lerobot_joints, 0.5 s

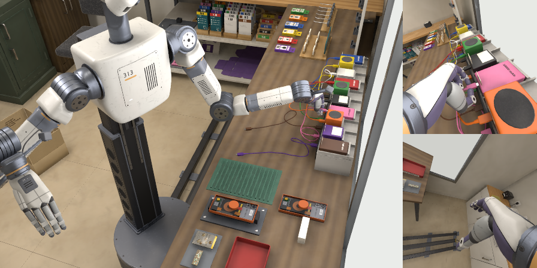R joints -14 59 56 126 75 -102 9, 359 -479 372, 0 0 -100, 100 0 0, 96, tips 15 -12 123, 21 106 124, 4 106 125, -13 107 122, -28 104 102. L joints 16 14 39 87 -35 -80 82, 430 665 95, 30 22 -93, 48 -88 -6, 3, tips 17 -34 106, 18 -58 108, 7 -45 63, -10 -43 56, -22 -42 51. Torso joints 788. Base. Camera 1174 -597 1237, -59 47 -66, 67 74 -6
{"right_j1.pos": -13.8, "right_j2.pos": 58.8, "right_j3.pos": 56.3, "right_j4.pos": 126.0, "right_j5.pos": 75.0, "right_j6.pos": -102.0, "right_j7.pos": 9.0, "right_grip.pos": 100, "right_thumb_x.pos": 15.0, "right_thumb_y.pos": -12.0, "right_thumb_z.pos": 123.1, "right_index_x.pos": 21.1, "right_index_y.pos": 105.6, "right_index_z.pos": 124.2, "right_middle_x.pos": 4.0, "right_middle_y.pos": 106.3, "right_middle_z.pos": 125.3, "right_ring_x.pos": -12.5, "right_ring_y.pos": 106.7, "right_ring_z.pos": 121.6, "right_little_x.pos": -28.1, "right_little_y.pos": 104.4, "right_little_z.pos": 102.2, "left_j1.pos": 16.2, "left_j2.pos": 14.3, "left_j3.pos": 38.9, "left_j4.pos": 87.4, "left_j5.pos": -34.5, "left_j6.pos": -80.0, "left_j7.pos": 81.8, "left_grip.pos": 3, "left_thumb_x.pos": 17.2, "left_thumb_y.pos": -33.8, "left_thumb_z.pos": 106.1, "left_index_x.pos": 18.4, "left_index_y.pos": -57.8, "left_index_z.pos": 107.8, "left_middle_x.pos": 6.7, "left_middle_y.pos": -45.4, "left_middle_z.pos": 62.7, "left_ring_x.pos": -10.1, "left_ring_y.pos": -43.2, "left_ring_z.pos": 56.3, "left_little_x.pos": -22.3, "left_little_y.pos": -41.8, "left_little_z.pos": 50.9, "t1.pos": 788.5, "forward.pos": 0.0, "left.pos": 0.0, "turn_left.pos": 0.0}

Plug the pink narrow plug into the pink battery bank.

{"right_j1.pos": -13.8, "right_j2.pos": 58.9, "right_j3.pos": 56.1, "right_j4.pos": 126.0, "right_j5.pos": 75.0, "right_j6.pos": -101.9, "right_j7.pos": 9.2, "right_grip.pos": 100, "right_thumb_x.pos": 14.9, "right_thumb_y.pos": -12.0, "right_thumb_z.pos": 123.1, "right_index_x.pos": 21.1, "right_index_y.pos": 105.6, "right_index_z.pos": 124.3, "right_middle_x.pos": 3.9, "right_middle_y.pos": 106.3, "right_middle_z.pos": 125.3, "right_ring_x.pos": -12.6, "right_ring_y.pos": 106.7, "right_ring_z.pos": 121.6, "right_little_x.pos": -28.1, "right_little_y.pos": 104.3, "right_little_z.pos": 102.2, "left_j1.pos": 16.6, "left_j2.pos": 14.5, "left_j3.pos": 38.8, "left_j4.pos": 86.7, "left_j5.pos": -34.6, "left_j6.pos": -79.8, "left_j7.pos": 82.0, "left_grip.pos": 0, "left_thumb_x.pos": 18.9, "left_thumb_y.pos": -42.4, "left_thumb_z.pos": 102.5, "left_index_x.pos": 20.2, "left_index_y.pos": -47.2, "left_index_z.pos": 101.7, "left_middle_x.pos": 6.7, "left_middle_y.pos": -45.4, "left_middle_z.pos": 62.6, "left_ring_x.pos": -10.1, "left_ring_y.pos": -43.2, "left_ring_z.pos": 55.3, "left_little_x.pos": -22.0, "left_little_y.pos": -41.9, "left_little_z.pos": 50.8, "t1.pos": 788.4, "forward.pos": 0.0, "left.pos": -0.1, "turn_left.pos": 0.0}
